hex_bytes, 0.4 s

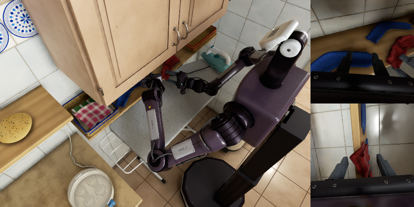R 64 1007 933, -86 10 50, -9 -99 5, 65. L -60 911 849, -26 50 83, 96 0 29, 44. Base. Camera 2140, -1 81 58, 100 2 0

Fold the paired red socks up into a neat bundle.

80788C7B58008008009DB80080080080080080098F800800800
